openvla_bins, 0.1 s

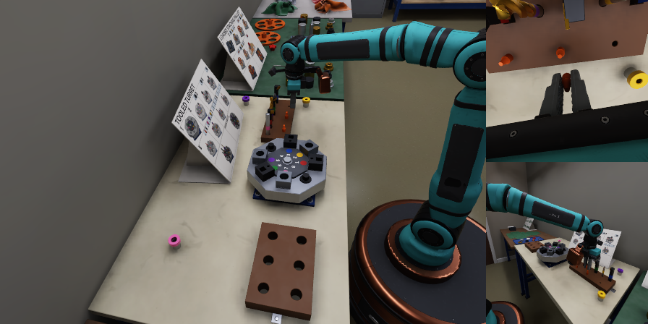R 202 -236 1206, 8 71 70, 12 -70 70, 12. Camera 1573, -7 -72 -69

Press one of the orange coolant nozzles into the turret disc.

128 138 108 126 123 124 0
